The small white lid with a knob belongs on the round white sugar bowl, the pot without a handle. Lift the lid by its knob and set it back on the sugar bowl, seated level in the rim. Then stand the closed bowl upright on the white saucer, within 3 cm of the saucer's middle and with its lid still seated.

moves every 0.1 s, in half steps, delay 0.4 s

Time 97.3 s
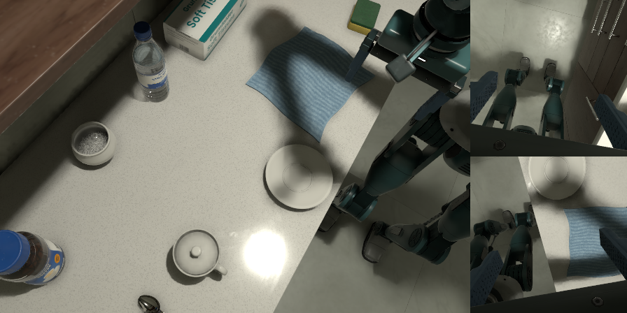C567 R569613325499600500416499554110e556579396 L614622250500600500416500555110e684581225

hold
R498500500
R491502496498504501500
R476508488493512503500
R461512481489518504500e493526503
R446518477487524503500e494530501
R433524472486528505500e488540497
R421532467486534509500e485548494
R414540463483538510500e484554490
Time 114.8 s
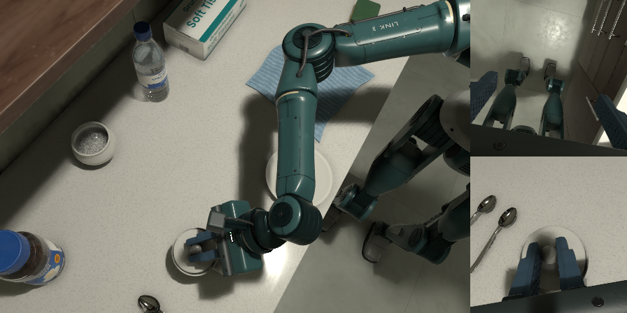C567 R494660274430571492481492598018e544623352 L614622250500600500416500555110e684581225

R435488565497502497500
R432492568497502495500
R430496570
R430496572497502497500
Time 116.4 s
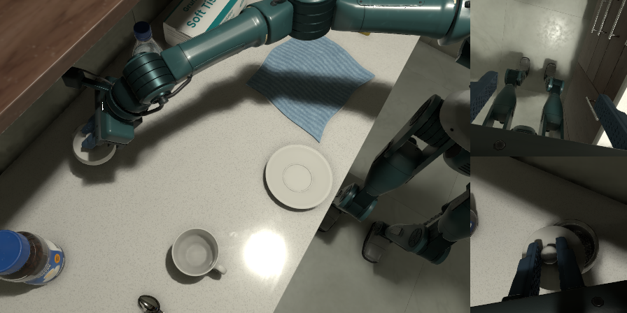C567 R441655327438578491486500599018e543613365 L614622250500600500416500555110e684581225

hold
hold
R504506501
R505512503
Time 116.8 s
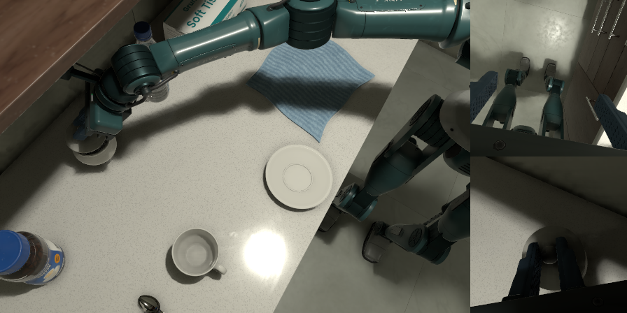C567 R439658330438578491486500599018e542613362 L614622250500600500416500555110e684581225

R503516503
R502516500
R502514500
R502512500
R500506500
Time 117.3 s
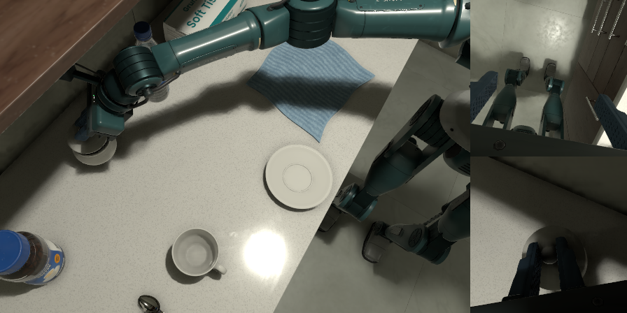C567 R439659330438578492486500599018e543614364 L614622250500600500416500555110e684581225

hold
hold
R500502500500500500540
R500502500500500500540
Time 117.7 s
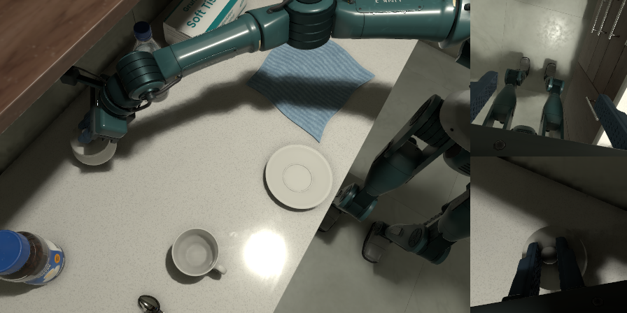C567 R440662330438578491486500599018e543615364 L614622250500600500416500555110e684581225

R498502500500500500540
R498500500500500500540
R500498500500500500540
R500500500500500500540
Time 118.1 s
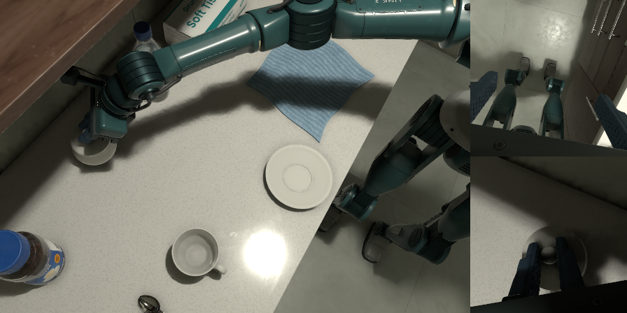C567 R440662330438578492486500599026e543615364 L614622250500600500416500555110e684581225

R500500500500500500540
R500500500500500500535
hold
hold
